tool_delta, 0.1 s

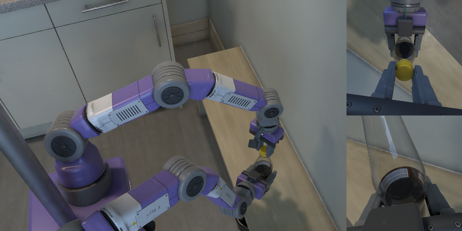R 173 1236 774, 56 34 76, 81 -1 -59, 63. L 167 1090 765, 0 100 0, -70 0 72, 31. Camera 1329, -9 75 65, 99 12 0

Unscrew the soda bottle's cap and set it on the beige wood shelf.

R500500500500500500491 L501500500500500448470
